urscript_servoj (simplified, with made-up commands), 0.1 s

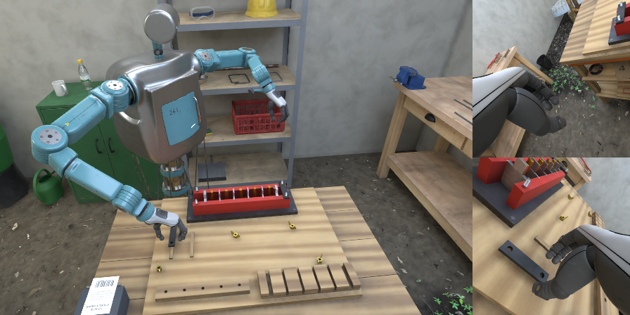R joints 71 80 -102 100 105 -24 -38, 410 -390 909, 1 0 -100, 76 65 0, 47, tips 16 14 124, 21 75 125, 4 76 125. L joints 49 80 -51 131 52 -66 54, 421 331 1056, 0 0 -100, -100 0 0, 23, tips 15 -28 124, 22 -66 125, 5 -66 125. Torso joints 394. Base. Camera 1027 -831 1716, -49 67 -56, 82 58 -3
right: servoj([1.2467, 1.4004, -1.7778, 1.7396, 1.8324, -0.4109, -0.6629])
right: rq_move(131)
right: set_thumb([0.016, 0.014, 0.124])
right: set_index([0.021, 0.075, 0.125])
right: set_middle([0.004, 0.076, 0.125])
left: servoj([0.8471, 1.3991, -0.8844, 2.2801, 0.9057, -1.1604, 0.9394])
left: rq_move(193)
left: set_thumb([0.015, -0.028, 0.124])
left: set_index([0.022, -0.066, 0.125])
left: set_middle([0.005, -0.066, 0.125])
set_torso([0.394])
set_base([0.000, 0.000, 0.0000])

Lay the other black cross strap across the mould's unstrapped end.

right: rq_move(148)
right: set_thumb([0.016, 0.019, 0.124])
right: set_index([0.021, 0.073, 0.125])
right: set_middle([0.004, 0.074, 0.125])
left: rq_move(192)
left: set_thumb([0.015, -0.028, 0.125])
left: set_middle([0.005, -0.067, 0.125])
